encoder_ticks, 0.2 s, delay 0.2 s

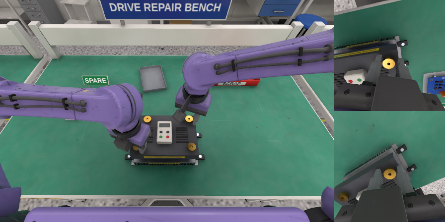R joints 141 25 50 119 -32 -72 109, 394 -76 134, 0 0 -100, -36 -93 0, 34. L joints 104 45 90 139 -41 -109 -72, 295 94 134, 0 0 -100, 36 93 0, 34. Torso joints 721. Base. Head 0 56. Camera 122 0 575, 57 0 -82, 0 -100 0
3652,2328,2616,3401,1687,1225,3286,34,3227,2558,3076,3630,1578,813,1226,34,721,0,0,2048,2048,2680

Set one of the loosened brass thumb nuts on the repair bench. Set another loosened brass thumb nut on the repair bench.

3567,2384,2700,3401,1633,1138,2953,14,3315,2556,3003,3629,1577,886,1591,10,721,0,0,2048,2048,2680
